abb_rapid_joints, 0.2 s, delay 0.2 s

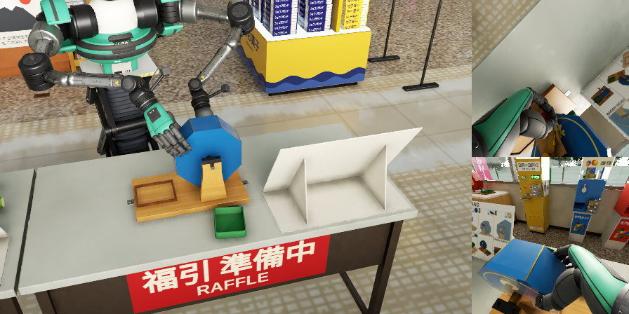R joints 88 25 -82 76 54 -49 85, 680 19 202, 12 56 -82, 98 -21 0, 75, tips 15 3 124, 21 92 125, 4 93 125, -12 93 121, -28 89 109. L joints 99 49 -124 114 10 -52 -89, 583 167 108, 98 -22 0, -4 -16 99, 8, tips 14 -41 124, 21 -50 123, 4 -78 125, -13 -48 119, -28 -80 110. Torso joints 238. Base. Camera 1804 -356 951, -74 36 -57, 44 90 -1
T_ROB_R: MoveAbsJ [87.6,24.6,-82.1,76.3,54.1,-48.7,85.0], vmax, fine, tool0;
T_ROB_R: g_MoveTo 75.0;
T_ROB_R: Set_thumb [15.4,2.7,124.4];
T_ROB_R: Set_index [21.2,92.2,125.4];
T_ROB_R: Set_middle [4.3,93.1,125.3];
T_ROB_R: Set_ring [-12.4,93.0,121.5];
T_ROB_R: Set_little [-28.0,89.1,109.3];
T_ROB_L: MoveAbsJ [98.6,49.3,-124.4,114.0,9.9,-52.1,-88.7], vmax, fine, tool0;
T_ROB_L: g_MoveTo 8.2;
T_ROB_L: Set_thumb [14.4,-40.8,123.7];
T_ROB_L: Set_index [20.7,-50.3,122.6];
T_ROB_L: Set_middle [4.1,-77.6,125.1];
T_ROB_L: Set_ring [-13.3,-47.8,119.2];
T_ROB_L: Set_little [-28.2,-80.1,109.5];
Set_torso [237.8];
Set_base [0.0,0.0,0.0];

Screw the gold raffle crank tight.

T_ROB_R: MoveAbsJ [87.4,24.5,-82.1,76.2,54.1,-48.6,85.0], vmax, fine, tool0;
T_ROB_R: g_MoveTo 59.9;
T_ROB_R: Set_thumb [15.5,24.7,123.4];
T_ROB_R: Set_index [20.7,78.4,125.9];
T_ROB_R: Set_middle [4.5,88.0,125.3];
T_ROB_R: Set_ring [-12.1,89.2,121.6];
T_ROB_R: Set_little [-28.0,89.1,109.5];
T_ROB_L: MoveAbsJ [107.7,56.6,-121.5,120.3,22.2,-51.7,-100.4], vmax, fine, tool0;
T_ROB_L: g_MoveTo 0.0;
T_ROB_L: Set_thumb [16.4,-45.2,122.4];
T_ROB_L: Set_index [20.1,-46.4,120.6];
T_ROB_L: Set_middle [4.1,-77.0,125.3];
T_ROB_L: Set_ring [-13.3,-48.2,119.1];
T_ROB_L: Set_little [-27.5,-80.0,109.5];
Set_torso [239.0];
